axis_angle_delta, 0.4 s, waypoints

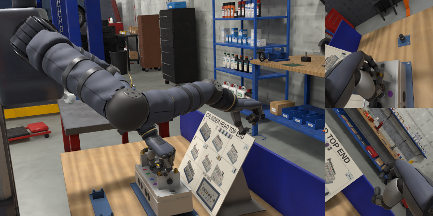R 666 -277 1093, 38 -4 -92, 87 34 35, 12, tips 17 28 107, 17 66 108, 6 43 74, -9 40 66, -21 39 59. L 415 -111 923, 0 1 -100, -50 87 1, 2, tips 18 -34 106, 19 -57 108, 7 -43 69, -10 -40 61, -21 -40 55. Base. Camera 54 -1274 1452, 30 92 -23, 95 -32 -5

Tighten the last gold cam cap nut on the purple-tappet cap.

right position: -0.1 0.0 0.0; gripper: 1.2; thumb: 0.0 0.0 0.0; index: 0.0 0.0 0.0; middle: 0.0 0.0 0.0; ring: 0.0 0.0 0.0; little: 0.0 0.0 0.0
left position: 0.0 -0.1 0.0; rotation: -0.01 0.00 -1.00 26.7; gripper: 0.0; thumb: 0.1 -0.7 -0.4; index: 0.2 1.0 -0.5; middle: 0.0 0.0 -0.3; ring: 0.0 -0.1 -0.3; little: 0.0 0.0 -0.3
base: 0.0 0.0 0.1
